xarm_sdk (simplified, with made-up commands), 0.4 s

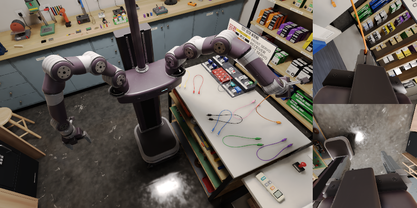R 239 -499 121, 0 0 -100, 0 -100 0, 94. L 497 613 320, -7 84 -54, -74 32 59, 8. Base. Camera 818 -180 978, -61 17 -78, 36 93 -8
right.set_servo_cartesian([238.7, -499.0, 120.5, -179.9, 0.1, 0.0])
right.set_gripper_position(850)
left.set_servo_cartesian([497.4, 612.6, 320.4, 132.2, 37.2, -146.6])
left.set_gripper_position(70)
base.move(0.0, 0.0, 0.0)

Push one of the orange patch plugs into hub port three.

right.set_servo_cartesian([238.8, -498.8, 120.6, -179.9, 0.1, 0.0])
left.set_servo_cartesian([495.6, 598.0, 410.8, 124.7, 20.7, -161.4])
left.set_gripper_position(2)
base.move(0.2, 0.1, 0.0)
